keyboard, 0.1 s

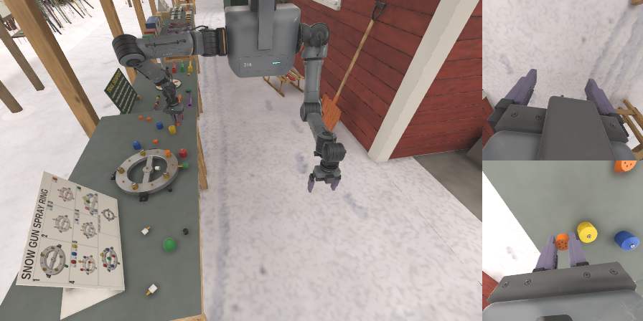R -399 751 1137, 0 100 1, -100 0 5, 23. L 332 785 643, 0 100 0, -100 0 -8, 94. Base. Camera 832, -2 69 73, 100 3 0

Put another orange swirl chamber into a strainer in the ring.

R> d1 r3 s24 x4
